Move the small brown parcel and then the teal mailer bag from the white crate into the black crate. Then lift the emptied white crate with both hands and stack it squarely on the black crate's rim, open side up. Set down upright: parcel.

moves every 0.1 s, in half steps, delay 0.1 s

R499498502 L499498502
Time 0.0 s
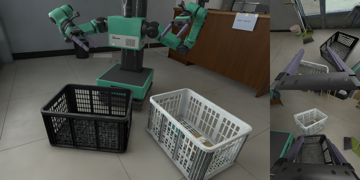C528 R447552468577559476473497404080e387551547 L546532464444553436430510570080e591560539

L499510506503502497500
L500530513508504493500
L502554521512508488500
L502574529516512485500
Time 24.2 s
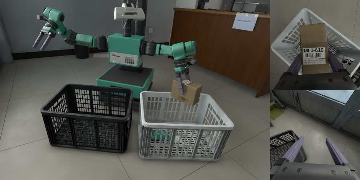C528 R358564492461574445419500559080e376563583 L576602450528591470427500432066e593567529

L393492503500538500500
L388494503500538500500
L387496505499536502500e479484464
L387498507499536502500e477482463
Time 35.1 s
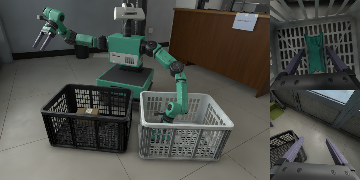C528 R358564492461574445419500559080e377563583 L546688450468595501501500600080e576591509

hold
L500498500500498500500
hold
hold
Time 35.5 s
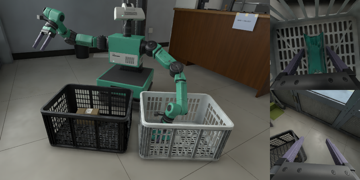C528 R358564492461574445419500559080e376563583 L546689450468595500500500600080e575592509

L500498500500500500460
L500498500500500500460
L500498500500500500461
hold
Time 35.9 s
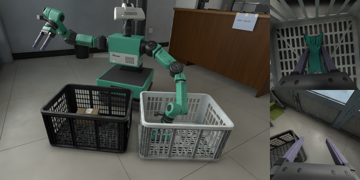C528 R358564492461574445419500559080e376563583 L546689450469595500500500600042e575592509

hold
L500498500500500500496
hold
hold
L500476500
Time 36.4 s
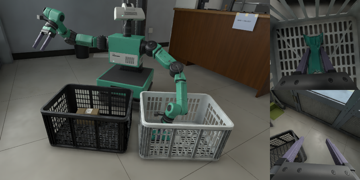C528 R358564492461574445419500559080e377563583 L546689450469595500500500600034e575592509

L500452500
L500428500
L500410500500498500500
L500396500500496500500
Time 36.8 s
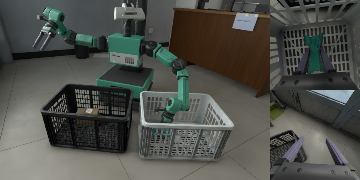C528 R358564492461574445419500559080e377563583 L546678450469595500500500600034e579587510

L500390500500496500500
L500388500502494501500
L500388500502490501500
L500388500502488501500
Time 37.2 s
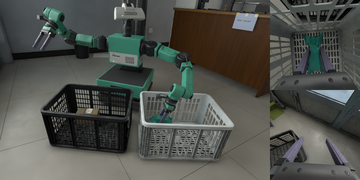C528 R358564492461574445419500559080e376563583 L546655450469595498496500600034e586577515

L500388500500484500500
L498388499502478501500
L495390497502474501500
L481396493501468503500
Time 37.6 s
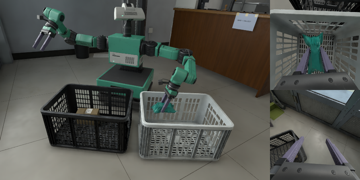C528 R358564492461574445419500559080e376563583 L546632449469595494482500598034e589571520

L463404489500464500500
L437424484500464500500
L416446477500464500500e473490454
Re502494505 L402470474502468501500e462490445
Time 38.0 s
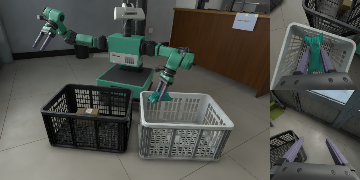C528 R358564492461574445419500559080e376563583 L536614447472595486457500590034e588569518

L396486476500470500500
L394496482499470502500
L391496487499470502500
L393498499499470502500
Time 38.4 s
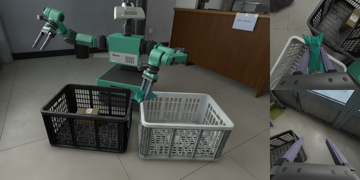C528 R358564492461574445419500559080e377563583 L514611442476595481438500578034e579568506

L394498510499470502500
L395496522499470502500e437486460
L398498530500470500500
L403502539500468500500
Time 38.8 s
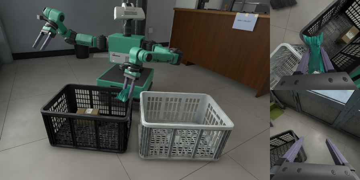C528 R358564492461574445419500559080e377563583 L491611444480595476422500563034e566566496

L408512546499466502500
L418530544499464502500
L432550537499464502500
L453574525500464500500
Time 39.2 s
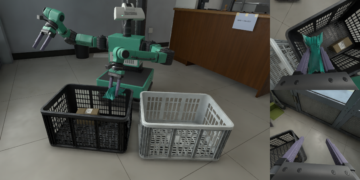C528 R357564492461574445419500559080e377563583 L473616453487595471409500542034e551565490

L471592515500464500500
L488602508499468502500
L498606504499472502500
L502608501499478502500
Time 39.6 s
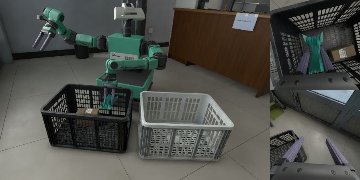C528 R357564492461574445419501559080e377563583 L467636456495595469402501518034e541571488

L503608499499484502500
L502606501499490502500
L502604501500492500500
L500598500500494500500
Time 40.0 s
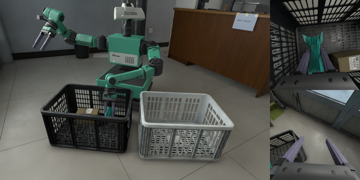C528 R357564492461574445419501559080e377563583 L468660456498595469400500507034e537581489

L502590501499496502500
L502578501499496502500
L501568498
L498556499
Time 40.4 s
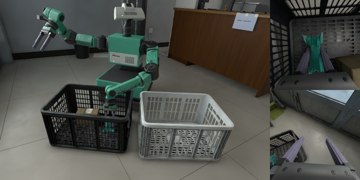C528 R357564492461574445419501559080e377563583 L468679456499595469400500503034e532591491

L500546500
L502536501
L500524500
L500512500
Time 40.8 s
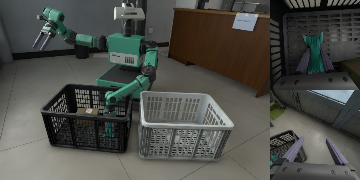C528 R357564492461574445419501559080e377563583 L468688456499595469400500503034e528596494

hold
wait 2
L500498500500500500540
L500498500500500500540
L500498500500500500540
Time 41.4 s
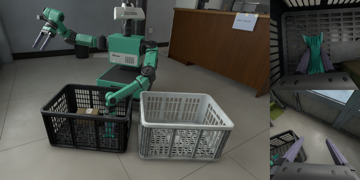C528 R357564492461574445419501559080e377563583 L468689456499595468400500503034e528597494

L500500500500500500540
L500500500500500500513
hold
hold
